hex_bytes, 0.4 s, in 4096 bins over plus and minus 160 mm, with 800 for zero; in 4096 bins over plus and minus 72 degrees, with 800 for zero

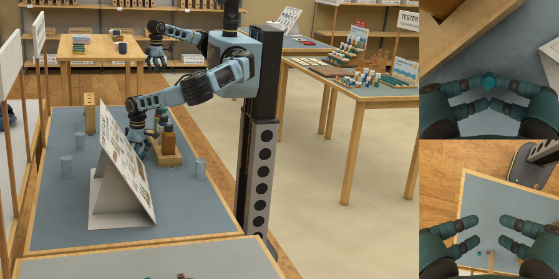R -238 529 2290, 0 100 0, 50 0 -86, 28, tips 19 -22 109, 19 22 109, -19 22 109, -19 -22 109. L -243 733 1681, 0 100 -1, -35 -1 -94, 13, tips 19 14 108, 19 -15 108, -19 -7 104, -19 8 104. Base. Camera 728, 2 35 94, 100 -5 0

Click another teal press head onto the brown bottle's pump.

800800800800800800C028008008008008008008008008008008008007FE7FD76080080280EFF580081380E8007F48028007ED80F800815811800800800
